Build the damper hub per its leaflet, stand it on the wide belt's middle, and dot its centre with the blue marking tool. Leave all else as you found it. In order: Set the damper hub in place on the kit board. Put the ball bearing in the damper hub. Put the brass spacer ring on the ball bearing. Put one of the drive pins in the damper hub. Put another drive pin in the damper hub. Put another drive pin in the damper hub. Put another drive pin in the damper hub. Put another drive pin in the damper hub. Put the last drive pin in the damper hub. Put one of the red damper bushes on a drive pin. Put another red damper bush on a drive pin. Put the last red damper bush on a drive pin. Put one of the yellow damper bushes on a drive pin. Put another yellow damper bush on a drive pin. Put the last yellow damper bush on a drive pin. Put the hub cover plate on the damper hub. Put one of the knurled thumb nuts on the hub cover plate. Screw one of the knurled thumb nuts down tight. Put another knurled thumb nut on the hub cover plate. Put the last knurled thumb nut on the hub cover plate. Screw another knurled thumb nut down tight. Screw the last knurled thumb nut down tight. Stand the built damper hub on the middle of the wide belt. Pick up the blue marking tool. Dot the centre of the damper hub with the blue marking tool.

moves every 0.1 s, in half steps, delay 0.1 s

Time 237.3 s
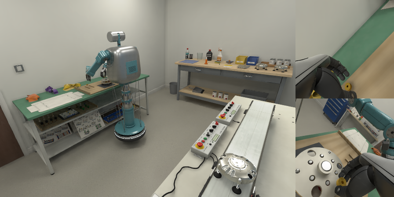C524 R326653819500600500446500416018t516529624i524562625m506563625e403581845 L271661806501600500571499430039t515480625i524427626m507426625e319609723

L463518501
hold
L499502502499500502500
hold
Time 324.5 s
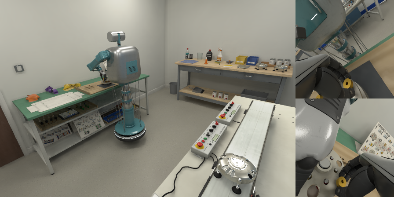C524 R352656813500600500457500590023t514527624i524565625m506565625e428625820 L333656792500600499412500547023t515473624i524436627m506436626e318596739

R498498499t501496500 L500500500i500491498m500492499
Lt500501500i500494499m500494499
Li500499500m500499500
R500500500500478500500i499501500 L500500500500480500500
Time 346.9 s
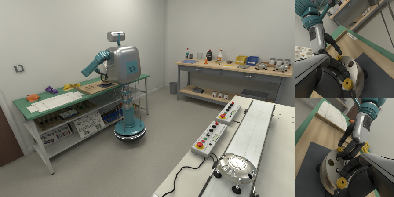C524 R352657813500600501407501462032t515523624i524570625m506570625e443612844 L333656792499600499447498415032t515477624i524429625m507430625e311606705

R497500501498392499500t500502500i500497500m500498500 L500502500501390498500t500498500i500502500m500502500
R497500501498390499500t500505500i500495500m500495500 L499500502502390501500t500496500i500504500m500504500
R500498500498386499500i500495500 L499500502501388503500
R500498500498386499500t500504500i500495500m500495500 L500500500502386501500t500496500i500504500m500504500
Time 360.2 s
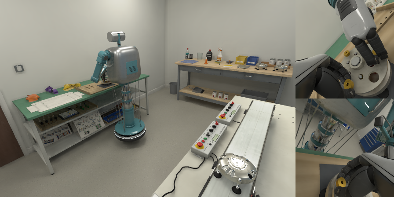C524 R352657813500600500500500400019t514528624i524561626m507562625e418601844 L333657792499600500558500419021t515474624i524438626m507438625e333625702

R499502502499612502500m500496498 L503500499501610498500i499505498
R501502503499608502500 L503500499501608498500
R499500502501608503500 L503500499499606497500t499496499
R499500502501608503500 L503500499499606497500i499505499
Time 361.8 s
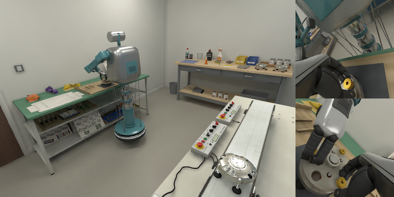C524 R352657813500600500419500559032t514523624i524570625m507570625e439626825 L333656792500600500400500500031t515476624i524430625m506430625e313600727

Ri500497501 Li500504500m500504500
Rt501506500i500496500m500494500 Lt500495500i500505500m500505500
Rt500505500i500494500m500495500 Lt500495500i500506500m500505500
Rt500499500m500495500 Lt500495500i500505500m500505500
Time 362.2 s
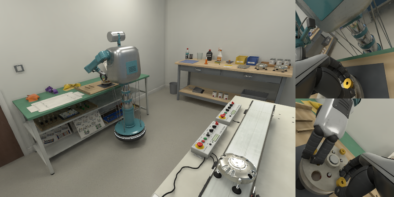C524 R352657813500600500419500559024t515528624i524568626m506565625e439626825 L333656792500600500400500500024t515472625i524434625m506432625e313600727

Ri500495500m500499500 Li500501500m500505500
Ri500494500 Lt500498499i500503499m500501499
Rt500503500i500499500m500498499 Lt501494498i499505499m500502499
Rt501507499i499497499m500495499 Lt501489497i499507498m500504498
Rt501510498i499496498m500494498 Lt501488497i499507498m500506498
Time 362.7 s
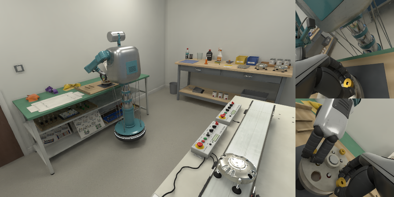C524 R352656813500600500419500559020t515528625i524562626m507563626e438626825 L333656792500600500400500500019t515470624i524436626m506436625e313600727

L500500500500508500500t501488497i499508498
L500500500500536500500
L500500500500560500500
L500500500500564500500
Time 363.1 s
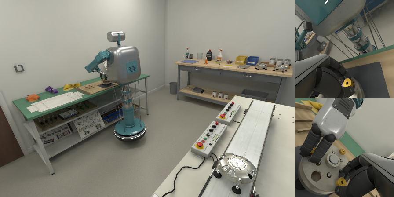C524 R352657813500600500419500559018t515529625i524562625m507562626e439626825 L333656792500600500402500518017t517469624i525437626m506437625e314599730

R501500498500508500500 L500500500500554500500
R501500498500536500500 L501500498499530502500t496488496
R498500499500560500500 L499500497499510502500
R498500499501564498500t501510497m499493497
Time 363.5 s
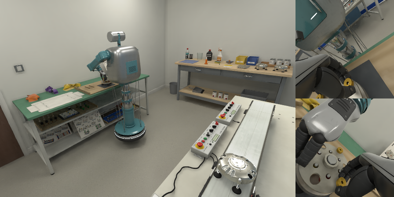C524 R352657813500600500430500572018t514529624i524562625m507562626e437627822 L333656793500600500412500547017t519469624i524437626m506438625e318596739

R501500498501554498500t503511497i499495499
R501500498500532500500t505512497m499492497
Rt507511497
hold
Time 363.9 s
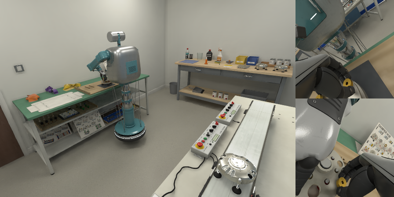C524 R352656813500600500456500590018t512530624i524562626m506563626e430629812 L333656792500600500412500547017t517469624i525437626m506437625e318596739

Lt496489497
Rt504507499i499496499m500495498 Lt497493498i499504499m500503499
Rt500502500i500499500m500499500 Lt499498500i500501500m500501500
Rt499499500i500501500m500501500 Lt500501500i500499500m500499500
Rt499499500i500501500m500501500 Lt500501500i500499500m500499500
Rt500498500i500502500m500502500 Lt500502500i500498500m500498500
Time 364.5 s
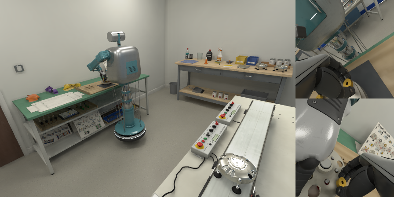C524 R352656813500600500456500590020t512529624i524563626m506564626e430629812 L333656792500600500412500547020t517471625i525436626m506435625e318596739

Rt500497500i500502500m500502500 Lt500502500i500497500m500497500
Rt501494500i500507500m500507500 Lt500506500i500493500m500494500
Rt502496500m500507499 Lt499505500
Rt502498500m500507499 Lt498503500i499497500m500498500
Rt502500500i499501499m500502499
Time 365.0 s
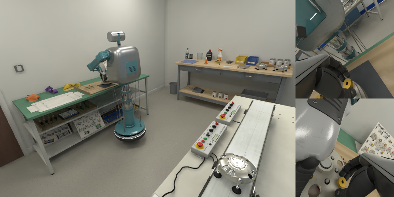C524 R352656813500600500456500590031t513524624i524569626m506570626e430629812 L333656792500600500412500547031t517476625i525430626m506430625e318596739

R499500502500486500500m500499500 L500500500500486500500i499500499
R499502502500446500500e536490551 L500500500500444500500
R499500502500406500500m500498500 L500502500500406500500
R502500501500390500500m500499500 L500502500500390500500e467528399
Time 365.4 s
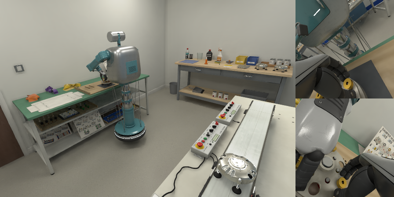C524 R352657813500600500442500581032t515523624i523570625m506571625e433628816 L333656792499600500405499531032t515477625i524429625m506430625e316598735

R501500498500386500500 L500500500501388498500
R500500500497386501500 L498500499501386498500
R500500500497386501500t500503500i501498500m500497500 L498500499501386498500t500495500i500503500m500504500
R502500501497388501500t500505500i501497500m500496500 L501500498503390499500t500494500i500504500m500505500
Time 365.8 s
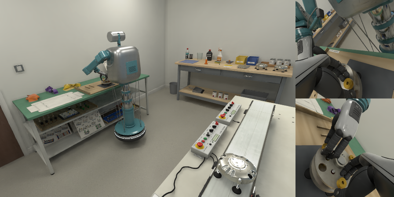C524 R352657813501600501401500512032t515524624i523570625m506571625e443619836 L333657792499600499412499452032t515477625i523429625m506430625e311603714

R501500503498392499500m500496500 L503500499503392499500t500494500i500504500m500505500e526540430
R498500504498394499500t500504500i500497500m500496500 L502500501502392501500t500495500i500504500m500505500
R499500502497400501500t500504500i500497500m500496500 L499498502502398501500t500498500i500504500m500505500e553554469
R498498499497436501500t500499500m500496500 L499498502503434499500t500500499i500504500m500499500
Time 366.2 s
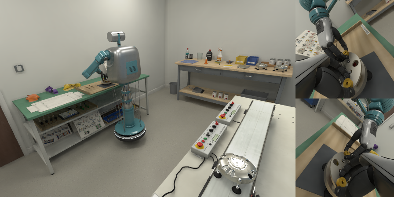C524 R352657813501600501422501437023t515528624i524567625m506566625e438606848 L333657792500600499474499403021t515471625i523434625m506436625e315611699

R498498499497482501500i500497501m500496501 L500500500503482499500i500504500m500499500
R500500500500538500500i500497501m500501500 L502500501499538502500t501497499i500499500m500501499
R502502501501580498500i500496500 L500502500499582502500t501492499i500501500m500504499
R502502501500598500500i500494500 L500500500500600500500i500501499
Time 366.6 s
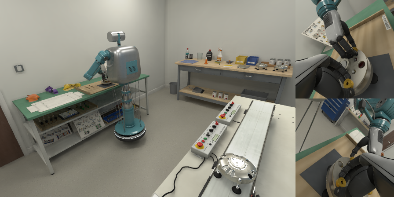C524 R352657813500600500434500425022t515527625i524564626m506563626e435604849 L333657792500600500490500400021t515472624i524436626m506436625e318614698

R500502500500604500500t500502500i499498500m500498500 L500500500500604500500t500492498i500503499
R499502502500606500500t500506499i499498499m500496499e524562447 L500500500498606499500t499494499
R498502504502608501500t500507499i499498499m500495499 L499500502500606500500t498495499
R501502503502610501500t501505499i499500499m500498499 L502500501501608498500t499498500i500502500m500501500
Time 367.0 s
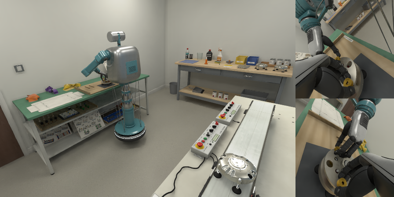C524 R352657812501600500401501490019t515528624i524561626m506564626e443613843 L333657792499600499425499434018t517469624i524435625m506437625e311605708

R501500503502606501500t501500500i500505500m500503500 L501500498500606500500t500501500i499500500m500499500
R502500501502574501500t501496500i500508500m500506500 L501498498500574500500t500501500i500499500m500498500
Rt501495500i500508500m500507500 L500498500500530500500t500502500i500498500m500498500
R498500499501506498500i500505500 Lt500502500i500497500m500498500
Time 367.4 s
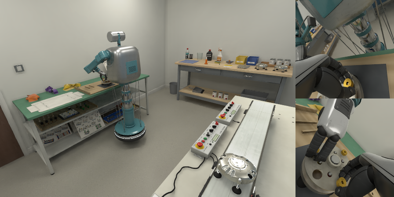C524 R352657813499600499418500557024t515527624i524566625m506566625e439625827 L333656792500600500400500498021t517472625i524435625m506436626e313600726

Rm500502500 Lt500504500i500495500m500495500
Lt499504500m500495500
Li500498500
hold
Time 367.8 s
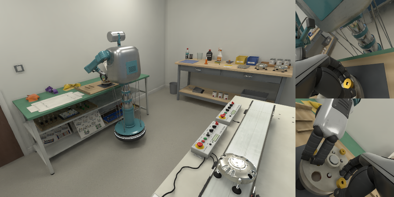C524 R352656813500600500419500559032t515524624i524570625m506571625e438625826 L333656792500600500400500500030t517475625i524430625m506431626e313600727

Rt500502500i500498500m500498500 Lt499495500i500502500m500503500
Rt500505500i500495500m500495500 Lt499492500i500505500m500506500
Rt500505500i500495500m500495500 Li500505500
Rt500505500i500495500m500495500 Lt500493500i500506500m500506500
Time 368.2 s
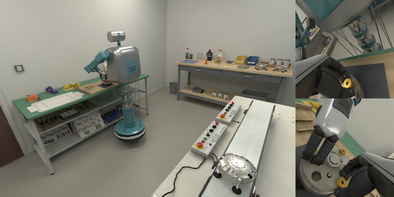C524 R352657813500600500419500559026t515526624i524567625m506567625e438625826 L333656792500600500400500500023t515471625i524433626m506434626e313600727

Rt500504500i500495500m500495500 Lt500499499i500506500m500506500
Rt500499500i500495500m500495500 Lt500497499i500501500m500502499
Ri500495500m500499500 Lt500492498i499502499m500503498
Rt500505499i499498499m500498499 Lt501486496i499503498m500504497
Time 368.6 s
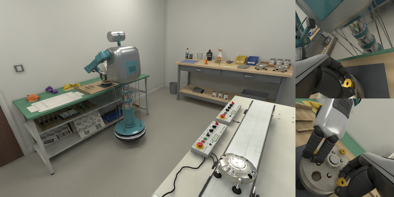C524 R352656813500600500419500559020t515527625i524562626m506563626e438625826 L333656792500600500400500500020t515471625i524436626m506436626e313600727

Rt501511498i499498499m500497498 Lt501484495i499506498m500506497
Rt501511497m500496498
Ri499497499 L502500501500504500500t501486496
Rt501509498 L502500501500526500500
Ri499496499 L502500501500552500500
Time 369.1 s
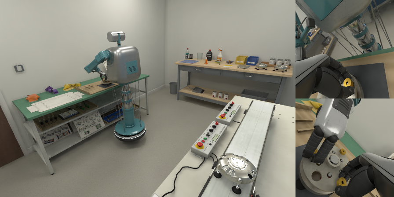C524 R352657813500600500419500559018t515529624i524562626m507563625e438625826 L333656792500600500400500501018t515469625i524436625m506436625e313600727

Ri500496499 L500500500500564500500
R500500500500502500500 L500500500499562502500
R500500500500524500500 L501500498499540502500
R500500500500552500500t501510497e470514459 L501500498498516499500t495487496
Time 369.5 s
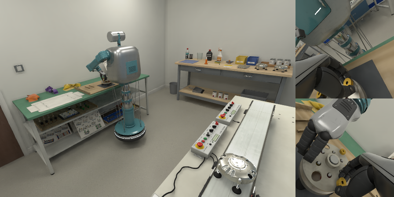C524 R352657813500600500419500559018t515529624i524562625m507563625e438625826 L333657793500600500409500541017t519468625i524436625m506437625e317597738

R500500500500564500500
R500500500502562501500t502511497i499496498m499495498 Lt493487496m500504499
R500500500503542499500t504512497i499495498m499494498
Rt506512497
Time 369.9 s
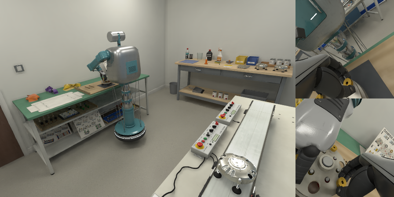C524 R352657813500600500450500587018t512530624i524562625m507563625e431628816 L333656792500600500412500547017t519468625i524436625m506437625e318596740

R500500500
Rm500495498
Rt506510498i499496499m500496498 Lt495489497i499505499
Rt502504499i499498499m500498499 Lt498495499i500502500m500502500
Rt500499500i500501500m500501500 Lt500501500i500499500m500499500
Ri500501500
Rt500498500i500502500m500502500 Lt499501500i500498500m500498500
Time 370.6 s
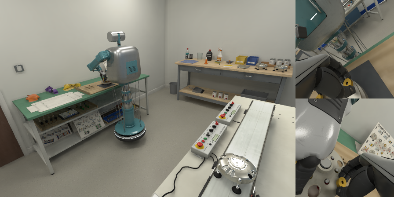C524 R352657813500600501456500590019t512529624i525563625m506563625e430628814 L333656792500600500412500547018t519469625i524436626m505437626e318596739

Rt501498500i500502500m500502500 L500500500t499502500i500497500m500497500
Rt501495500i500505500m500505500 Lt499504500i500495500m500495500
Rt502495500i500505500m500505500 Lt498507499i500495500m500495500
Rt502497500i499504500m500504500 Lt498505499i500498500m501497500
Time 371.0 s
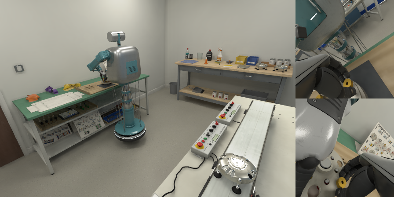C524 R352657813500600501456500590027t512525624i525567625m506567625e430628814 L333656792500600500412500547027t518473625i524431626m505432625e318596739

Rt502499500 Lt498503500i500499500
R500500500500498500500 L500500500502498501500
R500500500500466500500i500501500 L500500500501470503500t499500500
R500500500500422500500t501500500e549484571 L500500500500436500500
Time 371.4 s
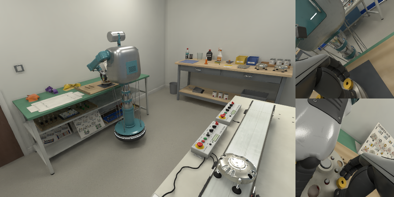C524 R352657813500600500453500588032t514523624i524570625m506570625e430628814 L333656792500600500410500544033t516477625i524430626m506430625e318596739

R500500500498398499500 L500500500500416500500
R500500500498394499500 L500500500500410500500
R500500500497394501500 L498500499501408498500
R502500501497392501500e528436587 L498500499501410498500e484518415
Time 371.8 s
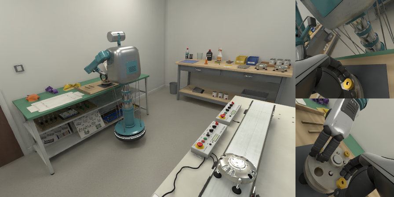C524 R352657813501600501406500535032t515523624i524570625m506570625e440623830 L333656792499600499401499484032t516477624i524429626m506430625e313601725

R502500501497392501500 L500500500501410498500
R501500503497394501500 L500500500501412498500
R499500502497394501500i500500501 L500500500501440498500
R499498502497396501500 L500498500501476498500
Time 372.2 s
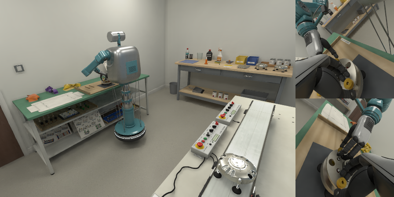C524 R352657813500600501409501458032t515523624i524570625m506569625e442609846 L333656792500600499430499429032t516477624i524429626m506430625e311605708

R498486504496428503500m501503501 L498486499503496499500
R500468504495470504500i500497500m501500501 L495470497504500497500t499498500i500502500m500502500
R503468511488494510500t500501500m500499500 L489470494510500489500t500497500
R508482524480500517500t501508499i499494499m500495499 L480482491518500483500t500490498i499505499m500505498
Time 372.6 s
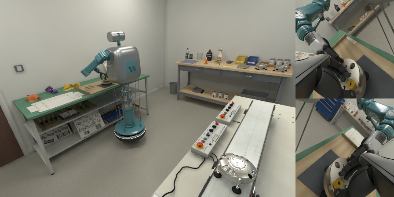C524 R352652813497600498434496425031t515523624i524569626m507570626e436602851 L332652792502600502434503425030t515476624i524430626m506431625e311605705

R507492533475500521500t500503501i500499500m500498500 L472492490526502477500t500499500i500501500m500501500
R507494533474500523500t500504499i500497499m500497499 L467494489528500476500t500501500i500501500
R506494531474500524500t500499501i500502500m500501500 L470494489526500477500
R506494531474500524500 L473494488526500477500
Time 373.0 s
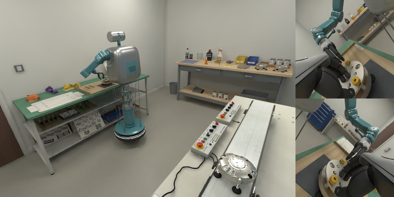C524 R353650819482596480437473428023t515528624i524565625m507566625e444604851 L327650791518596520436527428025t515473624i524433625m506433625e312606697

R506498531473500522500i500502500 L473498490526500476500
R506500528473500522500t500499500 L475502491526500476500
R506504523474500523500 L479504493526500477500
R506508519476500524500 L481508492525500479500
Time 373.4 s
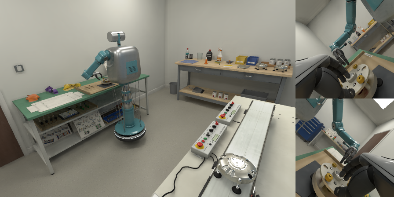C524 R354649825466586461443448436026t515526625i523567625m507568625e449609847 L322649789535586538443551436026t515474624i524433625m506433625e315611693

R501528514478500520500 L486526497523500483500
R497548510483500516500 L490546502519500485500
R492552498487500511500 L500552509513500489500
R487542486492502507500 L510544515508500493500
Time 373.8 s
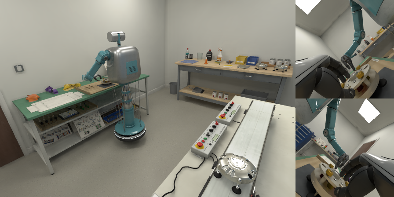C524 R353655827455573449452432445026t515526624i523567625m507568625e446615841 L320655789545573551451568445026t515474624i524433625m506433625e321616697

R482526479496502503500 L518526521505500496500
R477510474499500502500 L523510526
R474502473 L525502529e502502513
R474502473 L525500529
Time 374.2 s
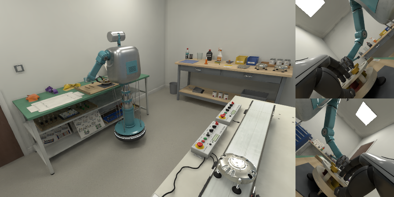C524 R349660822453570447454429447026t515526624i523567625m507568625e441619836 L324660794547570553453571447026t515474624i524433625m506433625e324619704

R483500480 L517500518
Re498496504
hold
Rt500502500m500499500 Lt500499500i500501500m500502500
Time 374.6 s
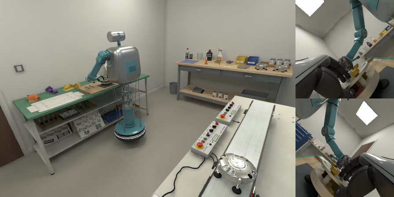C524 R346660819453570447453429447026t515526624i523567625m507568625e439619835 L327660797547571553453571447026t515474624i524433625m506433625e325619705

Rt500505500i500496500m500495500 Lt500496500i500505500m500505500
Rt500505500 Lm500505500
Rt499500500i500496500m500495500 Lt500501500i500505500m500505500
Rt500499500i500496500m500495500 Li500505500m500505500
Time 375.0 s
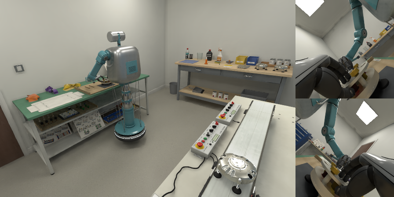C524 R346660819453571447453429447020t515529625i523564625m507563625e439619836 L327660797547571553453571447020t515472624i524437625m506437625e325619705

Ri500496500m500495500 Li500505500m500505500
Ri500496500m500501500 Li500505500m500500499
Ri500495500m500501500 Li500506500
Ri500495500 Lt500496500i499502499m500503499
